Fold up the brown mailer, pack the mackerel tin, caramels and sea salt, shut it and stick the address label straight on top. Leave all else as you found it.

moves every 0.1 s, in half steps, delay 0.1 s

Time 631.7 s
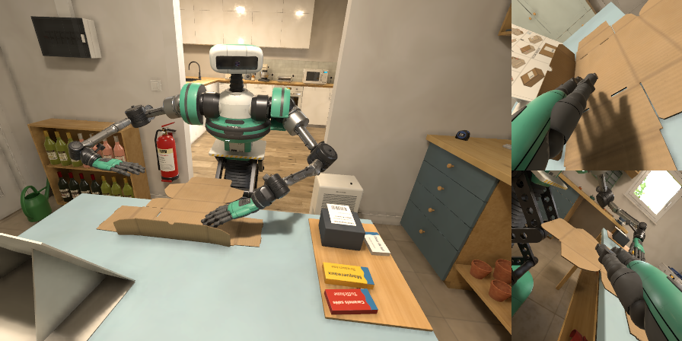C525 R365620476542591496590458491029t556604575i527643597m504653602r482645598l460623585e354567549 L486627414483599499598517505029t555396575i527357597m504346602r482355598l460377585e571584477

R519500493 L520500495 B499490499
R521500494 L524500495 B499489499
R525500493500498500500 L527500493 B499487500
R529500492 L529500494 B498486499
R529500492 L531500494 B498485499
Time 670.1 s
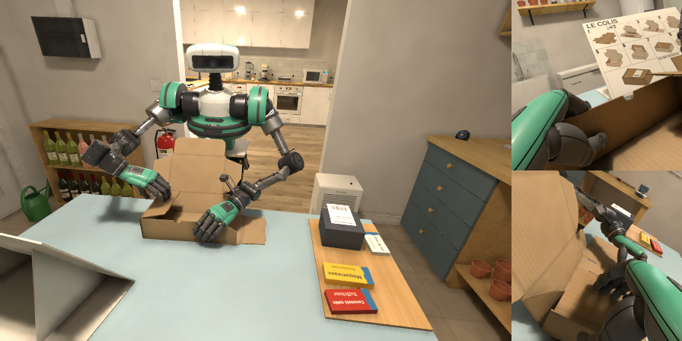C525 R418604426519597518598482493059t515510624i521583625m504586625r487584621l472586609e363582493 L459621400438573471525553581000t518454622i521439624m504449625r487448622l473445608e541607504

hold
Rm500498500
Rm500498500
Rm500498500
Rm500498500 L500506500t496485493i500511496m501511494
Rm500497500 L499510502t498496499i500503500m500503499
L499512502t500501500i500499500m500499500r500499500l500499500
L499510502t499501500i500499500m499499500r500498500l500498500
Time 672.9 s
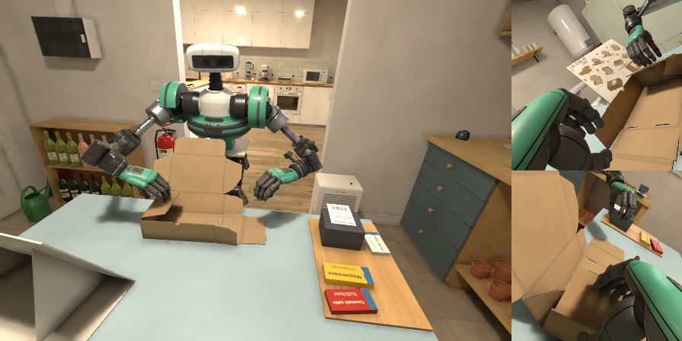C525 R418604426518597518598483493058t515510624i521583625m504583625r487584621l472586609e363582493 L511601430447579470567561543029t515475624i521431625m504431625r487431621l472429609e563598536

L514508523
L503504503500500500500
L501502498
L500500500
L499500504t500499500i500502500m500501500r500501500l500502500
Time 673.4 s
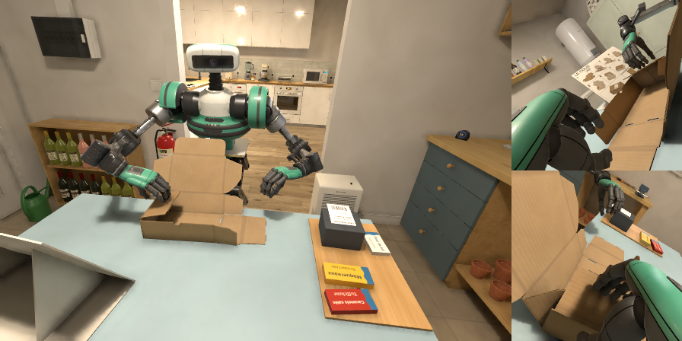C525 R418604426518597519598483493058t515510624i521583625m504584626r487584621l472586609e363582493 L514602435446577465566564540029t515475624i521431625m504431625r487431621l472429609e561599540

L496516536496500507500t500495500i500505500m500505500r500505500l500505500
Rm499502500 L491536574492500514500
L490546599490500520500t500496500i500505500m500505500r500505500l500505500
L486548604489500522500t500496500i500505500m500505500r500505500l500505500
L474546596490500520500i500505500m500505500r500505500l500505500e417504597
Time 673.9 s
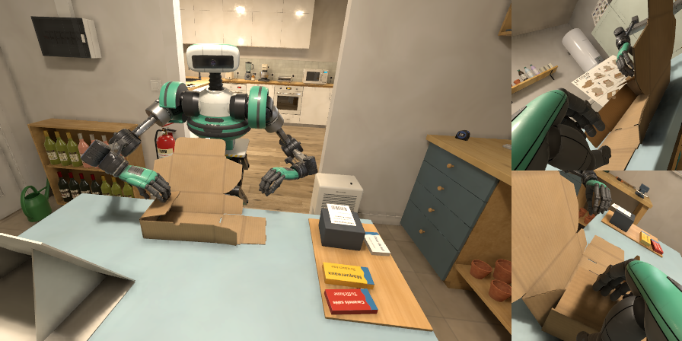C525 R418604426518597519598483493059t515510624i521583625m504584625r487584621l472586609e363582493 L512610451438568460558573536018t515470624i521437625m504437625r487436621l472435609e546604561

Rm500501500 L456544585491500518500t500496500i500505500m500505500r500505500l500505500e421494583
L429534558494498515500t500496500i500505500m500505500r500505500l500505500e438490561
L405522526495496511500t500496500i500506500m500505500r500505500l500505500e475484541
Rm500500501 L391514508496496507500t500496500i500506500m500505500r500505500l501505500e500484523
L388512505496496505500t500496500i500505500m500505500r500505500l501505500e497492512
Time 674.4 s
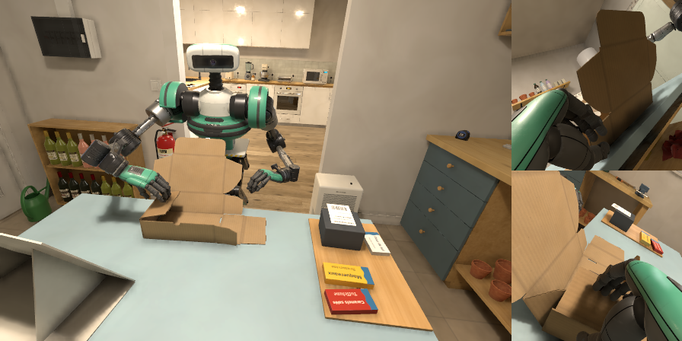C525 R418604426518597518598483493059t515510624i521583625m504584625r487584621l472586609e363582493 L494618466431556453546583531004t515464624i521445626m504445625r487444622l472443609e534602575

L388508505t500496500m500504500r500504500e495500503
L389504503499498504500t500495500l500502500e488508497
L389502501t500495500e478516491
L389500501t500492497i499505498m500502499e482520482
L387498500t502484494i499510496m500504498e496522472
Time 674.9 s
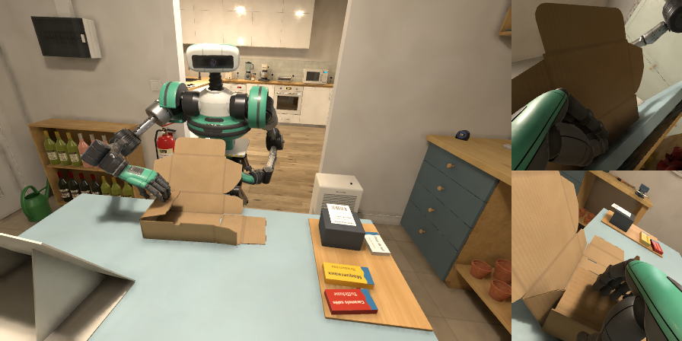C525 R418604426518597518598483493059t515510624i521583625m504584626r487584621l472586609e363582493 L464620466431553451543585531000t515459625i521448626m504450625r487449622l472447609e530604574

Rm500500499 L387498500t501487494i499509496e494526465
L389498501t501493498i499506498m500502499e477530464
L392498499498500499500t501499500i499503499m501500500e485532452
L426496491t501499499i500503499e499526448
Rm500500501 L471500479e504518459
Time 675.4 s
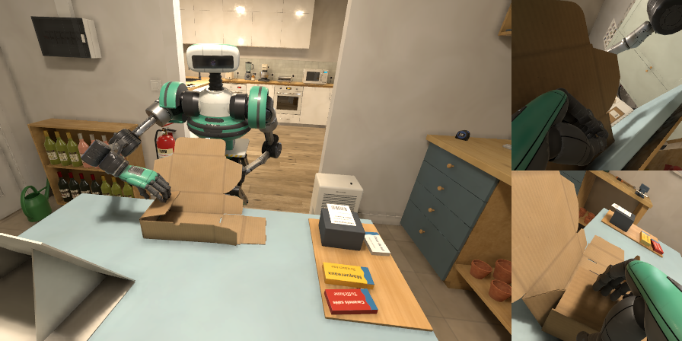C525 R418604426518597518598483493059t515510624i521583625m504584625r487584621l472586609e363582493 L434620466431553451543585531000t515458624i521449626m504450625r487449622l472447609e528612562

Rr500501500 L495500474
L500500473
Rm500499501 L500498473
L498496472
L498492472
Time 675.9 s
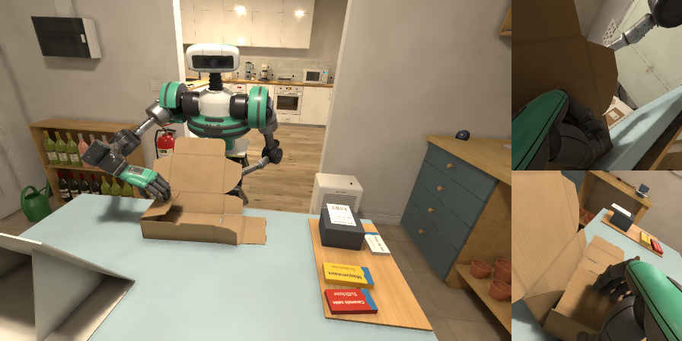C525 R418604426518597518598483493059t515510624i521583625m504584626r487584621l472586609e363582493 L433619459431553451543585531000t515459623i522449626m505450625r487449622l473447609e528615554

L500492473
Rm501499500 L500492473
L500492473
L500490473
R500502500 L500490473
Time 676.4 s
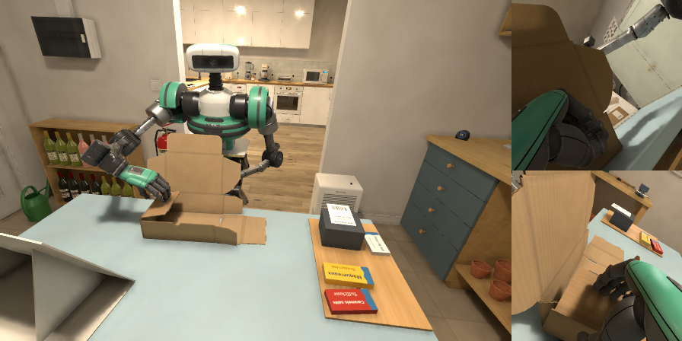C525 R418604426518597518598483493058t515510624i521583625m505583625r487584621l472586609e363582493 L432617452431553451543585531000t515459623i522449626m505450625r487449622l473448609e528617547

R502506501 L500492479
R506510502500502500500m499500499 L500496485
R508514502 L499496489
R506514502 L499496489
R504510501 L498498491
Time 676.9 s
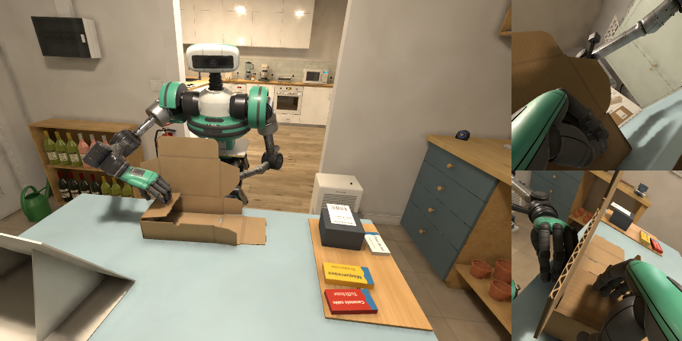C525 R419606426519597518598482492058t515510624i521583625m504582624r487584621l472586609e363583493 L432616447431553451543585531000t515459623i522449626m505450625r487449622l474448609e527618543

Rm500502501
hold
hold
R501502498m500502501 L500500500
R501506498
